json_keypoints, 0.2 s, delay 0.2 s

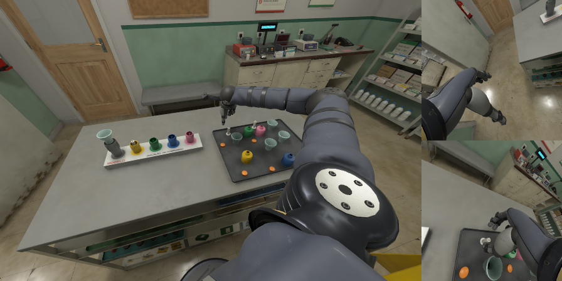R 554 -524 113, 0 2 -100, 65 -76 -1, 40, tips 15 19 124, 23 75 125, 7 74 125, -10 40 66, -22 39 60. L 349 505 295, 0 0 -100, -100 0 0, 96, tips 15 12 123, 21 -106 124, 4 -106 125, -13 -107 122, -28 -104 102. Base. Head -41 45. Camera 112 -53 591, 54 -46 -70, -65 -76 0
{"right": {"points": [553.6, -526.2, 233.3, 534.4, -501.2, 113.6, 573.5, -547.3, 113.0], "thumb": [15.2, 18.9, 124.0], "index": [23.5, 74.6, 125.5], "middle": [6.7, 74.1, 125.1], "ring": [-10.3, 40.1, 66.0], "little": [-21.5, 38.6, 59.7]}, "left": {"points": [349.0, 505.5, 415.1, 291.0, 505.4, 295.1, 407.0, 505.4, 295.1], "thumb": [15.0, 12.0, 123.1], "index": [21.1, -105.7, 124.2], "middle": [4.0, -106.2, 125.3], "ring": [-12.6, -106.9, 121.5], "little": [-28.2, -104.4, 102.2]}, "base": [0.0, 0.0, 0.000], "head": [-0.708, 0.781]}

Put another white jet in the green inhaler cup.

{"right": {"points": [513.3, -620.3, 224.5, 496.4, -595.1, 104.5, 530.9, -644.7, 104.5], "thumb": [15.3, 19.0, 124.0], "index": [23.3, 74.0, 125.2], "middle": [6.7, 74.2, 125.0], "ring": [-10.4, 40.2, 65.9], "little": [-21.3, 38.6, 59.9]}, "left": {"points": [349.1, 505.6, 414.9, 291.0, 505.6, 295.0, 407.0, 505.5, 294.9]}, "base": [0.1, 0.0, 0.000]}
